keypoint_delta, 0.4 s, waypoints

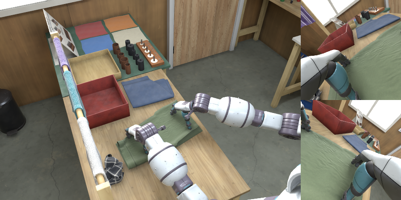R 131 1198 1034, -1 100 2, -61 -3 79, 119, tips 22 -14 152, 30 130 153, 5 130 155. L -114 1199 874, -2 100 2, 61 2 -79, 119, tips 22 14 152, 30 -130 153, 6 -130 155. Base. Camera 1221, -3 71 71, 100 4 0

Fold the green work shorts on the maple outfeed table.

R497501505499501500499500500t501502501i500500501m500500500 L496501505500500501500500501t500499500i500499500m500500500 B500500500
